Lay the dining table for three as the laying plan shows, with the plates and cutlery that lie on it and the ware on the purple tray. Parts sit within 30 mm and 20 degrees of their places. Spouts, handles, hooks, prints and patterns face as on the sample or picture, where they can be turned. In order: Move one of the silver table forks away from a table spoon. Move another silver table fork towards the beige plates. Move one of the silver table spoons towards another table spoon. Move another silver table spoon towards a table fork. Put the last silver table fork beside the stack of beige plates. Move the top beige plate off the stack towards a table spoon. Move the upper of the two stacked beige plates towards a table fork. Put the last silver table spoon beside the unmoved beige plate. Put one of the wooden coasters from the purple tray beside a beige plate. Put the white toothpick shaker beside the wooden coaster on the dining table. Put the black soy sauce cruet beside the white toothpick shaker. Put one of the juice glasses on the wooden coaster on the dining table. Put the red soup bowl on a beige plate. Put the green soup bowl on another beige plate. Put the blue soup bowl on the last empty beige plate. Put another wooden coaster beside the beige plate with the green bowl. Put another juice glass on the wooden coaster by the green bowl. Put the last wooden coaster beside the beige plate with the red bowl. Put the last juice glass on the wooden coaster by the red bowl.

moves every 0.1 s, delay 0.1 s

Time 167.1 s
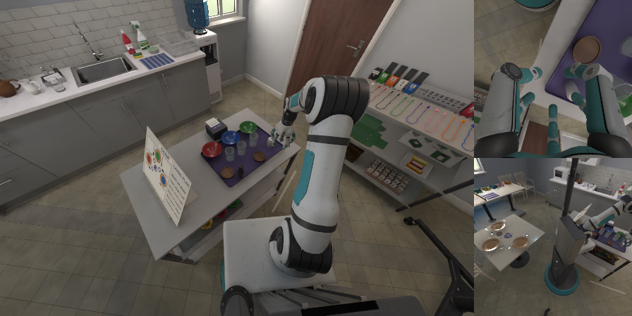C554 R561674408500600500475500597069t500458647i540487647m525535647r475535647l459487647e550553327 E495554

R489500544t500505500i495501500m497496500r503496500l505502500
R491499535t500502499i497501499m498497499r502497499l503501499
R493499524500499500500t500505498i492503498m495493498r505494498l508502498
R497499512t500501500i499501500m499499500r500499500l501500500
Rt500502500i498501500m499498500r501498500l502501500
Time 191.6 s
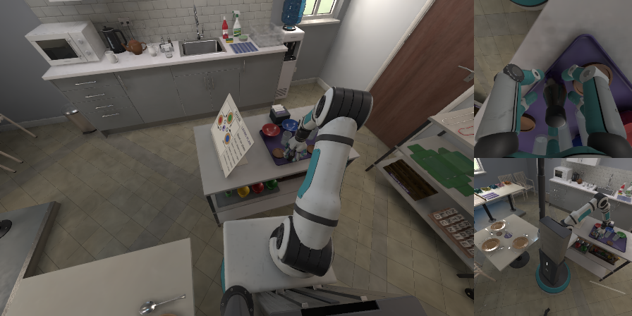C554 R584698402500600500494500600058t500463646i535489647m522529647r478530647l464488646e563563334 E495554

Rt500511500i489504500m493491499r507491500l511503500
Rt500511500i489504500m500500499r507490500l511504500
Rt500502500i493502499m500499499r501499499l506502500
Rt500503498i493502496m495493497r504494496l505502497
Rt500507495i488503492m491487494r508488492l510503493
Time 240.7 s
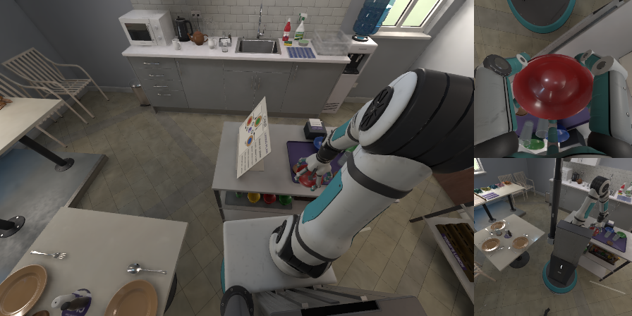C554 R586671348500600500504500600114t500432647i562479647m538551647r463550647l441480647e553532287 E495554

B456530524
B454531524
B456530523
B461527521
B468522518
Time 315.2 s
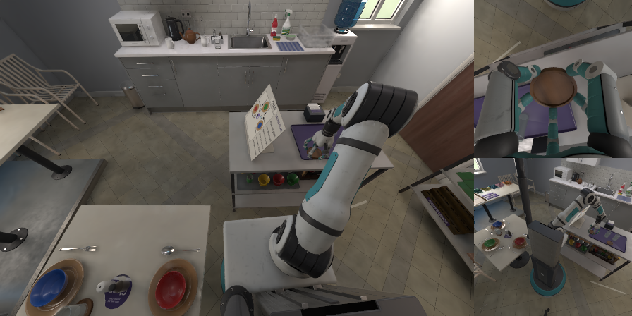C554 R609678393500600500463500593078t500454647i545485646m528538647r472538647l456486646e572554324 E495554

B446524500
B452521500
B459518500
R501500501 B468514500
B478510500
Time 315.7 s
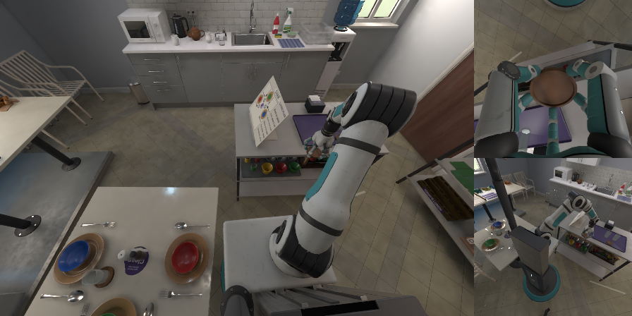C554 R609678394500600500463500593078t500454647i545485646m528538647r472538647l456486646e571554322 E495554

B490505500
B497502503
B497504509
B493510518
B489515527
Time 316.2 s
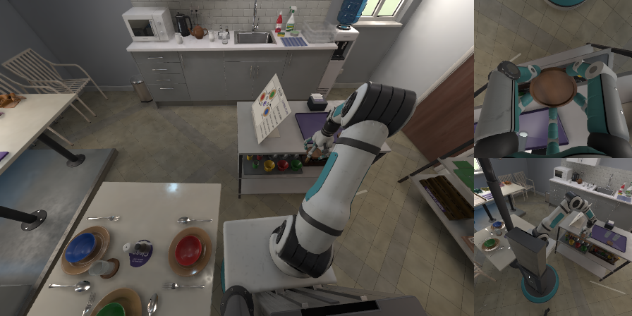C554 R609679393499600500463500593078t500454647i545485646m528538647r472538647l456486646e571554321 E495554

B486520536
B482523544
B479527551
B476530557
B474533563
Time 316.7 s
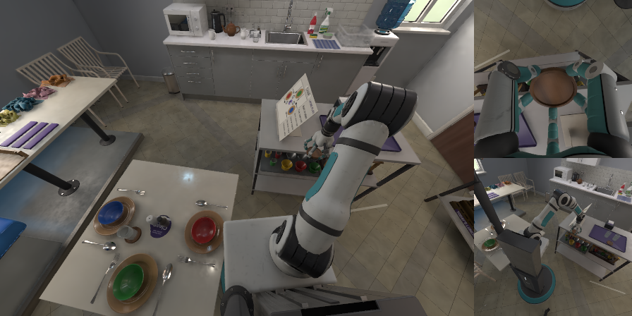C554 R609678393500600500463500593078t500454647i545485646m528538647r472538647l456486646e571554321 E495554

B472535568
B470538573
B469539577
B467540579
B466541581
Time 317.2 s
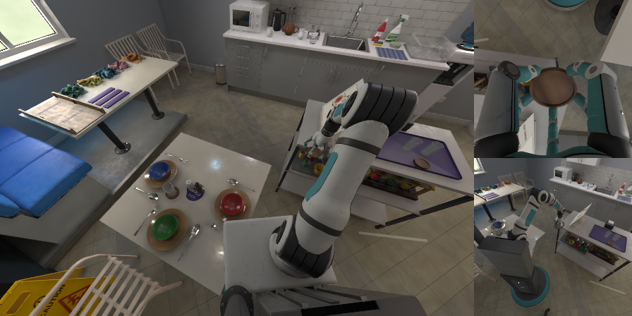C554 R609678393500600500463500593078t500454647i545485646m528538647r472538647l456486646e575554322 E495554

B466542581
B466542581
B467541580
B468540578
B469538574
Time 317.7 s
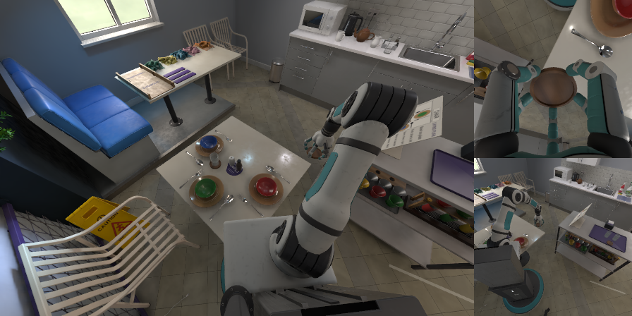C554 R609678393500600500463500593078t500454647i545485646m528538647r472538647l456486646e576554322 E495554

B471536570
B473534566
B476531560
B479528553
B482524546
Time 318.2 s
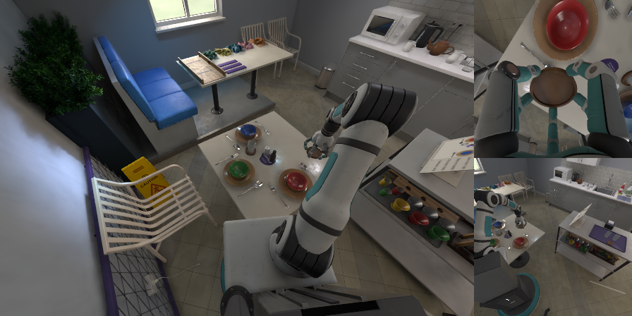C554 R609678393500600500463500593078t500454647i545485646m528538647r472538647l456486646e574554322 E495554

B485520539
B488516531
B491512522
B495507513
Rt500505499i495502500m495493498l506504499
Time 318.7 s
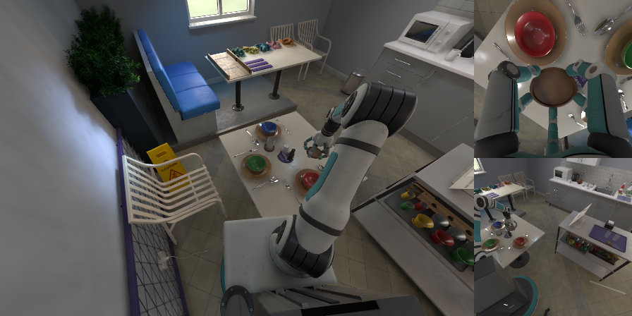C554 R609678394500600500463500593078t500454647i545485646m528538647r472538647l456486646e572554322 E495554

hold
hold
hold
hold
R491508501
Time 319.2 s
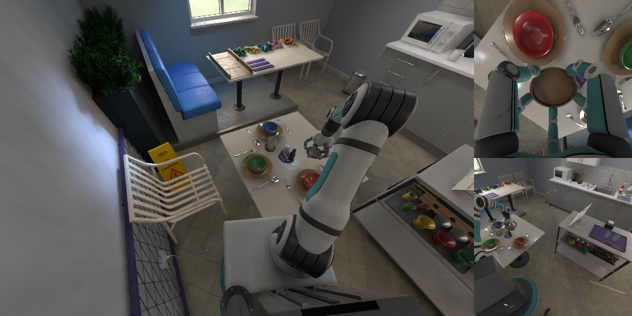C554 R609678393500600500463500593078t500454647i545485647m528538647r473538647l456486647e571554321 E495554

R483518503500501500500
R475527505500502500500
R470533506500503500500
R467536507500503500500
R466537507501503500500
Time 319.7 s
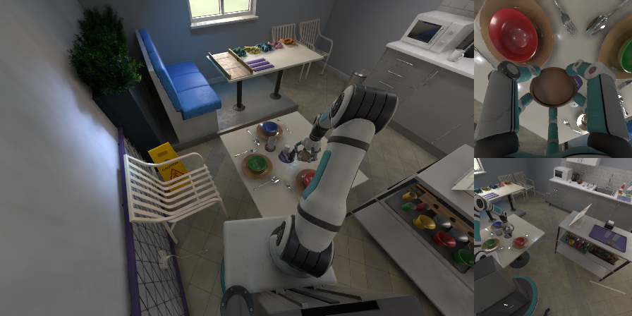C554 R597691396500600499466500594078t500454647i545485647m528538647r473538647l456486647e569558327 E495554

R466537506501503500500i495503499m495494498l507502499
R467537506500503500500
R469537507500502500500
R473537506501502500500
R482537503
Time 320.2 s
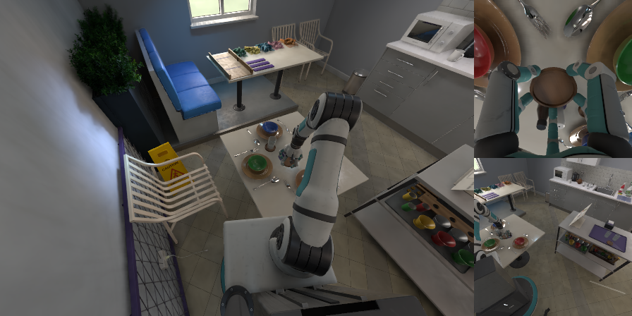C554 R581710400500600499470501595078t500454647i545486647m527538647r473538647l456486647e563569338 E495554

R490536501
R496533500
R499528500r505494498l506504498
R501521499
R501513499
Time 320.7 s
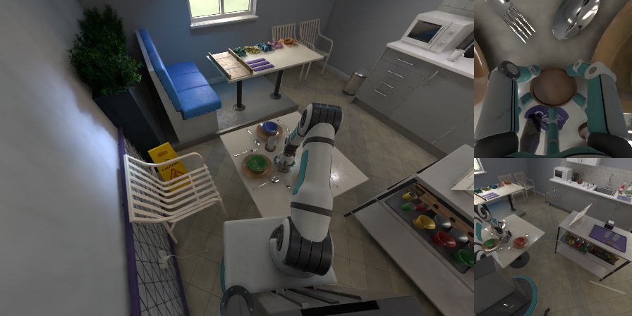C554 R576731401500600500471500596078t500454647i545486647m527539647r473538646l456486647e562582346 E495554

R500505499
hold
R500500499
hold
Rt500504499i496501499m496495499r503495499l505502499
Rt500501500i499500500m499498500r501498500l502501500
Rt500499500i501500500m500501500r500501500l499500500
Rm500501500r500501500
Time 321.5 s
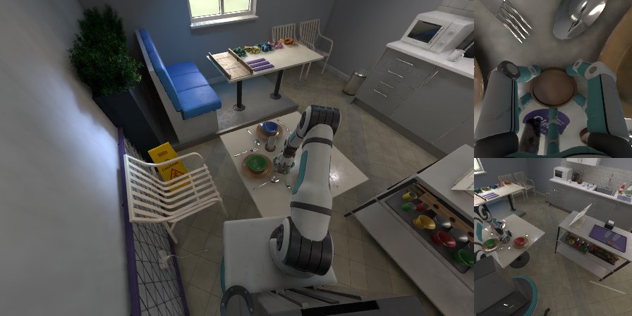C554 R576733401500600501471499596080t500453647i546485647m528539647r472539646l455486647e562585347 E495554

Rt500499500i501500500m500501500r499501500l499500500
Rt500499500i501500500m501501500l499500500
Rt500497500i504499500m502502500r498502500l497499500
Rt500493500i508498500m504505500r496506500l494498500
Rt500492500i511496500m505506500r495507500l492497500
Ri510496499m503504500r496504500l494498500
Ri507497499
Ri503499499
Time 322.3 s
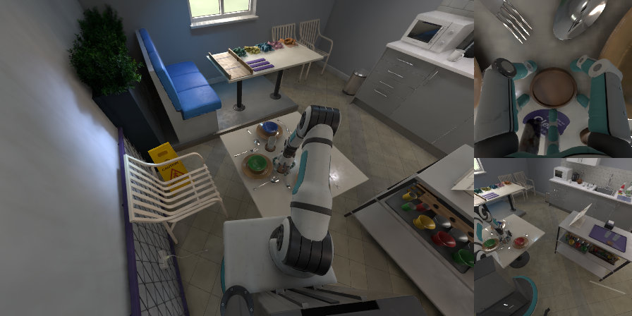C554 R576733401500600500471500596096t500444647i555482647m533545647r467546646l447483647e562585347 E495554

R500497499i497501500
R500486499
R501473499500501500500
R503460499i498501500
R507452498500502500500
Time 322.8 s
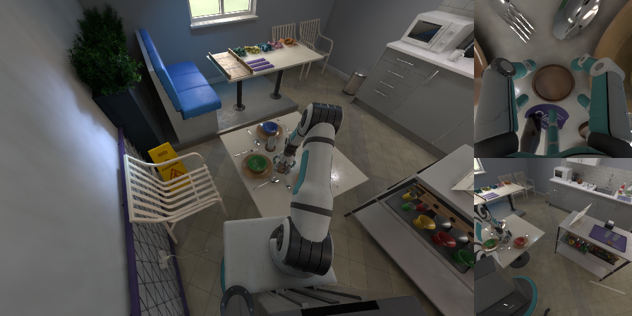C554 R576728401500600500472500596097t500444647i555482646m533545647r467545646l447483646e562580345 E495554

R516451496500506500500
R526454495499509500500
R532456494499510500500
R533457494500511500500
R533458493500511500500
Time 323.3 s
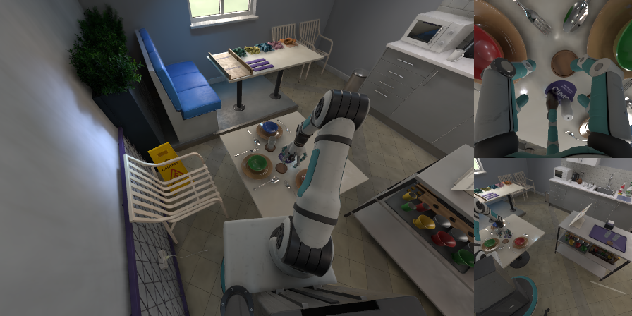C554 R586703399500600500484500599097t500444647i554483646m533545647r467545646l446483646e564564334 E495554

R533458493500511500500
R532458494500511500500
R530460494499510500500
R524468495499508500500
R517477496500506500500
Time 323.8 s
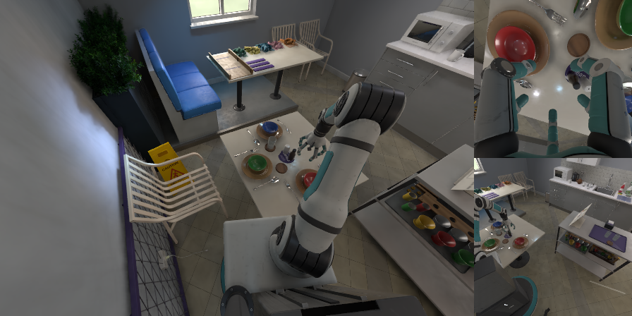C554 R604680396500600500504500600097t500444647i554483646m533545647r467545646l446483646e569555324 E495554

R509487498
R503496498
R500500499
hold
hold
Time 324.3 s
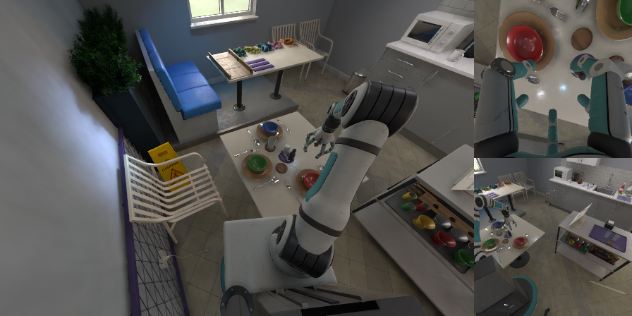C554 R609674396500600500510500600097t500444647i554483646m533545647r467545646l446483646e570553321 E495554

hold
B501499498
B503496492
B506491484
B510486475
B513482466
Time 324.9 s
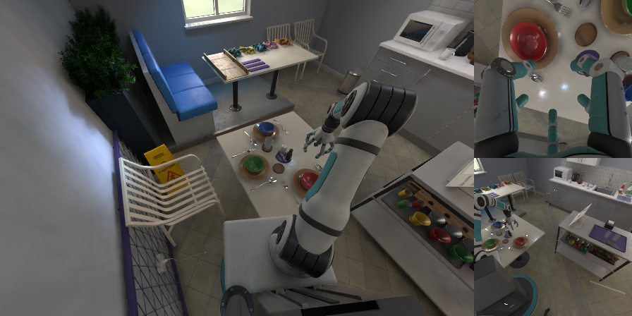C554 R609674396500600500509500600097t500444647i554483646m533545647r467545646l446483646e569553321 E495554

B515478458
B518475450
B520471443
B522467438
B523464433
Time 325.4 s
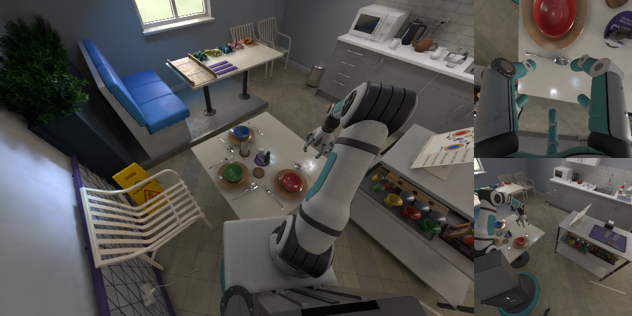C554 R609674396500600500509500600097t500444647i554483646m533545647r467545646l446483646e571553321 E495554

B525462428
B526460424
B527458421
B527457419
B528457418
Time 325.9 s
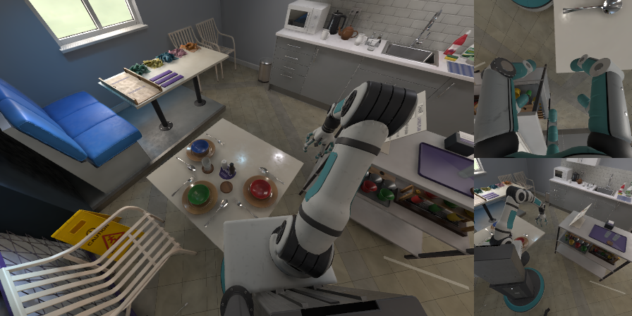C554 R609674395500600500509500600097t500444647i554483646m533545647r467545646l446483646e566553320 E495554

B528458419
B527458420
B526459422
B525461426
B524463430
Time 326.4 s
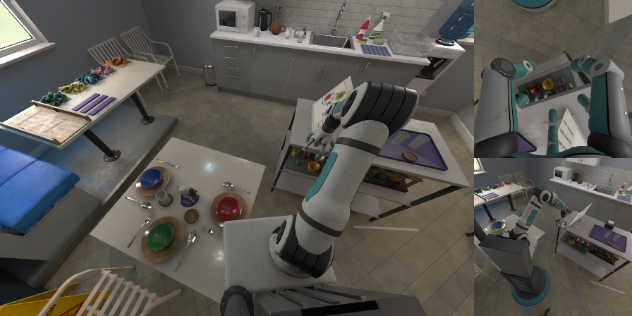C554 R609674395500600500509500600097t500444647i554483646m533545647r467545646l446483646e566553319 E495554

B523465434
B521469440
B519473447
B517476454
B514480461
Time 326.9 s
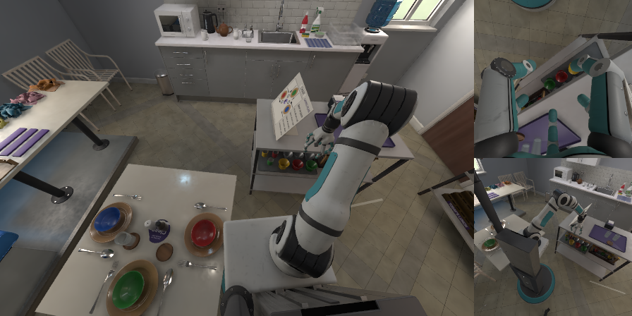C554 R608674395500600500509500600097t500444647i554483646m533545647r467545646l446483646e567553320 E495554

B511484469
B508489478
B505493487
hold
B504496499
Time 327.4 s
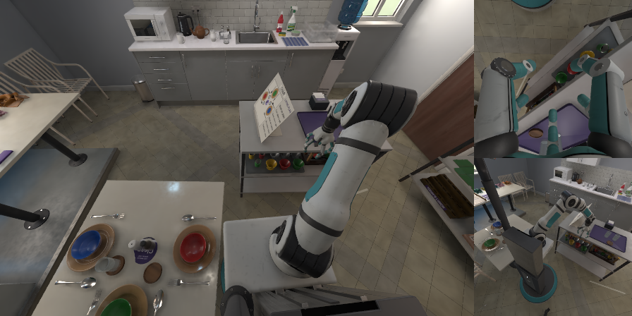C554 R608674395500600500509500600097t500444647i554483646m533545647r467545646l446483646e569553320 E495554

B510489500
B518481501
B524474501
B530467501
B535461501
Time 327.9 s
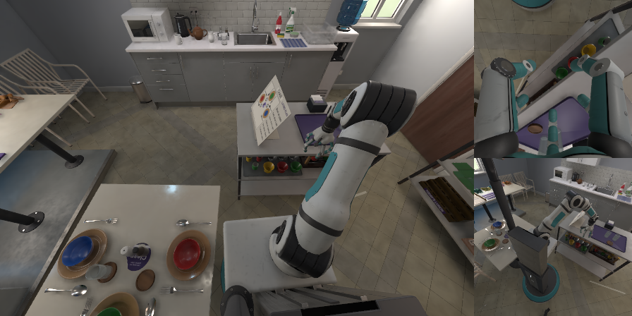C554 R609674396500600500509500600097t500444647i554483646m533545647r467545646l446483646e569553320 E495554

B539457501
B542455501
B544452501
B546451501
B546451502
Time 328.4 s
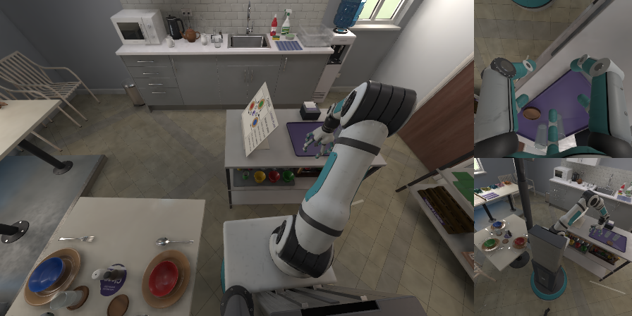C554 R609674396500600500509500600097t500444647i554483646m533545647r467545646l446483646e568553318 E495554

B544452502
B542453501
B539457501
B535462501
B530467501
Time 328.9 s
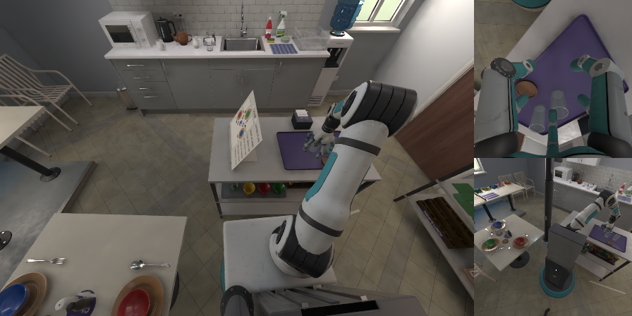C554 R608674395500600500509500600097t500444647i554483646m533545647r467545646l446483646e567553318 E495554

B525473500
B519480500
B512487500
hold
hold
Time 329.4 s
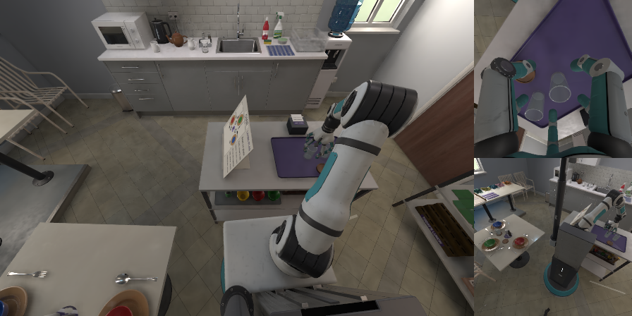C554 R608674395500600500509500600097t500444647i554483646m533545647r467545646l446483646e569553320 E495554

hold
hold
hold
hold
hold
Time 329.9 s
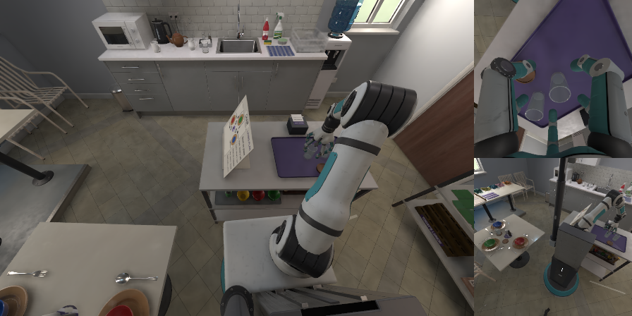C554 R609674396500600500509500600097t500444647i554483646m533545647r467545646l446483646e570553321 E495554

hold
R503499506t500501499i498500500m499499500r501499500l501500500
R506499513500499500500t500505499i495501500m497496500r503496500l505501500
R509500519500498500500t500505500i492502500
R510499522500498500500t500505500i495502500m497496500r503496500l505502500
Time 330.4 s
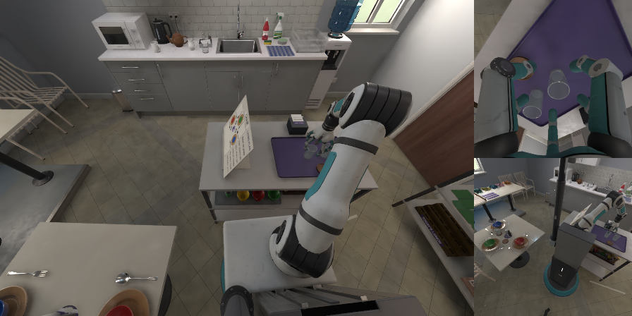C554 R610674400500600500508500600092t500446646i552483646m532543647r468543646l449483647e571555323 E495554

R509499519500498500500t500505500i496502500m497496500r503496500l505502500
R507499513t500505500i496502500m497496500r503496500l505502500
R503499506t500501500i499500500m499499500r501499500l501500500
Rt500504499i493502499m496494499r504495499l506502499
Rt500501500i499500500m499499500r501499500l501500500
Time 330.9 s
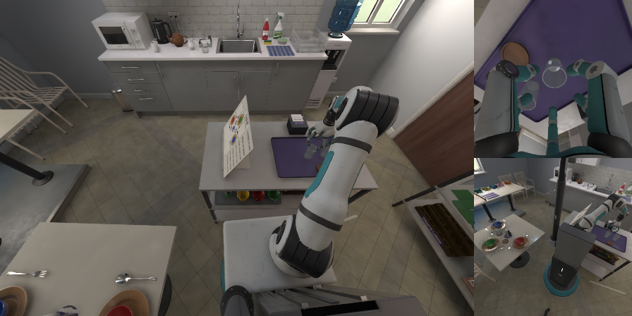C554 R614674407500600500506500600080t500452646i546485646m528539647r471539646l454485647e573562328 E495554

Rt500502500i498501500m499498500r501498500l503501500
R500501499t500499501i501500501m501501501r500501501l499500501
R500511500m501501500l499500500
R499523500
R499532500
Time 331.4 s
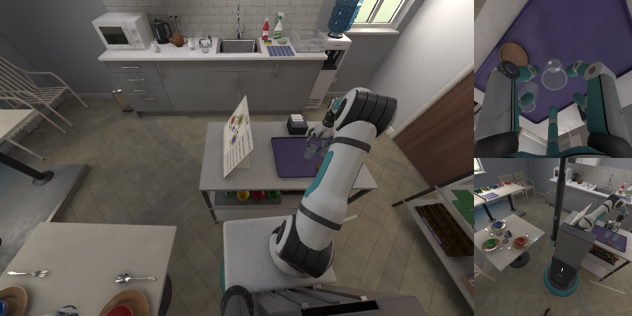C554 R614678408500600500506500600077t500453647i544486647m527537647r473538647l456486647e574563329 E495554

R499535499
R500531499
R500523499
R500512499
hold
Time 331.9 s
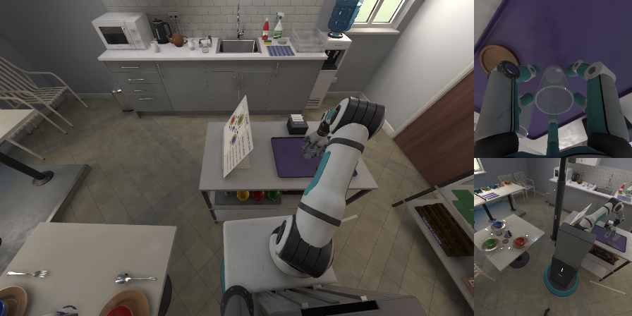C554 R614694408500600500506500600078t500453647i544486647m528538646r473538647l456486646e576571334 E495554

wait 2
Rt500502500i498500500m499499500r501498500l501500500
R499499499t500506500i495501500m497496500r503495500l505501500
Rt500509500i492503500m495493500r505493500l508503500
Rt500510500i490503500m494491500r506491500l510503500
Rt500511500i489504500m493491500r507491500l511504500
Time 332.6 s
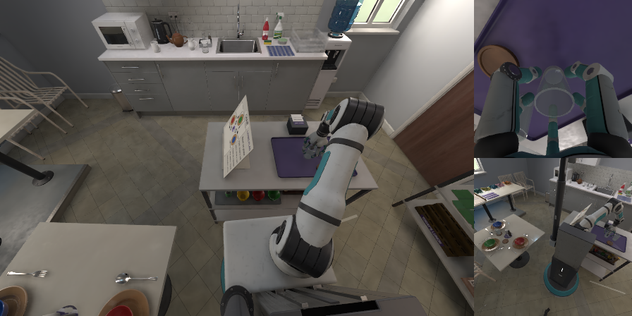C554 R614694408500600500506500600068t500459647i540487647m525534646r475534647l460487646e576571334 E495554

Rt500511500i489504500m493491500r507491500l511504500
Rt500511500i495502500m493491500r507491500l511504500
Rt500502499i497501499m499498499r502498499l503501500
Rt500506497i491503496m496493496r505493496l506502497
Rt500510494i485505493m492488493r508488493l511503494
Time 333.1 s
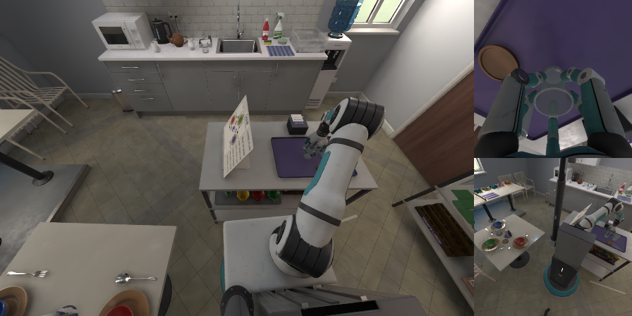C554 R614694408500600500506500600050t500468649i532490648m520528648r481527649l470490648e576571334 E495554

R500497499t500513494i483505492m490486493r510485492l514504493
R500487499i484505493r510486493
R500473499t500512495
R499460499
R499452498
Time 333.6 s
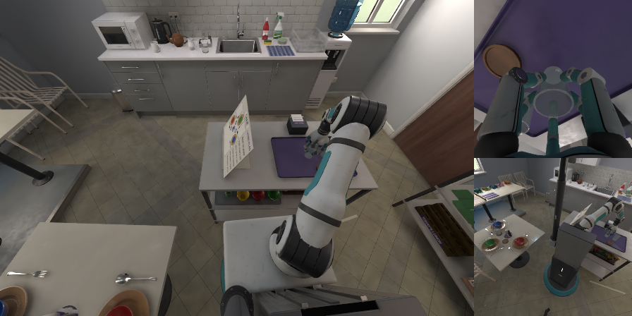C554 R614689408500600500506500600049t500469647i531490647m519527647r481526647l470490646e575568332 E495554

R496451491500499500500
R492455482
R486468469500498500500
R481482459500497500500
R479492454500497500500
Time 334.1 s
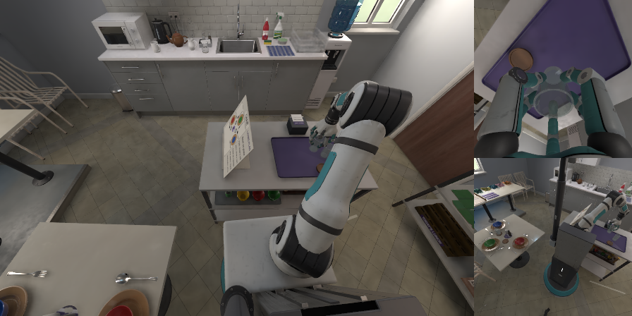C554 R611666400500600500504500600049t500469647i531490647m519527647r481526647l470490646e570553321 E495554

R478497453500497500500
R478499453499497500500
R478499453499498500500
R479499452500498500500
R479499452500497501500
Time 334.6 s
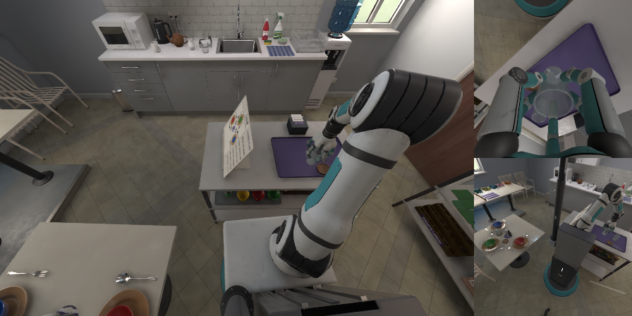C554 R599665375501600501499499600049t500469647i531490647m519527647r481526647l470490646e561539304 E495554

R479498454499497501500
R480498457499497500500m492486494
R484499465
R489499474499499500500
R495499487
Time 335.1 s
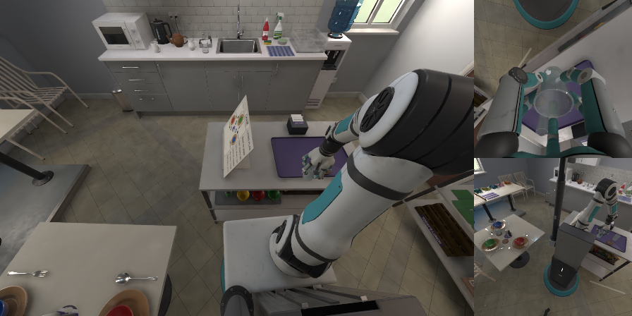C554 R589664353501600501494499600049t500469647i531490647m519527647r481526647l470490646e553532287 E495554

R499499496500499501500
R500500500
hold
hold
hold
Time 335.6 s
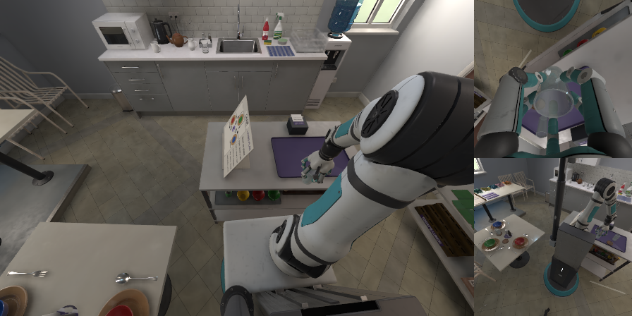C554 R587664349500600501493499600049t500469647i531490647m519527647r481526647l470490646e551531284 E495554

hold
R501500500
hold
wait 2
B498502502
B494508509
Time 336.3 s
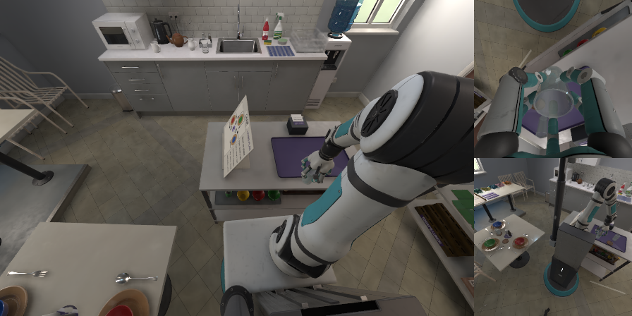C554 R587665349500600500493500600049t500469647i531490647m519527647r481526647l470490646e552531285 E495554

B488517519
B481526529
R497497497 B475533537
R498498497500500499500 B471537543
B469540546
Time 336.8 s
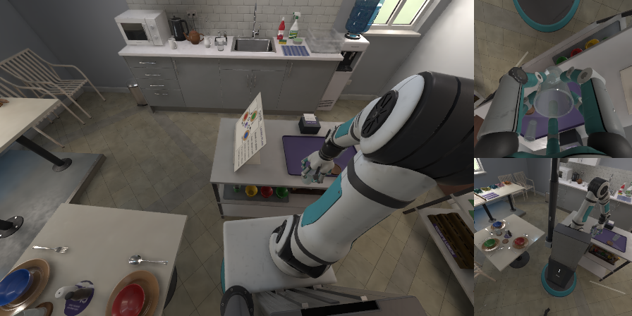C554 R587665348500600500493500600049t500469647i531490647m519527647r481526647l470491646e548531282 E495554

B468541547
B469540546
B471536543
B475532538
B480526531
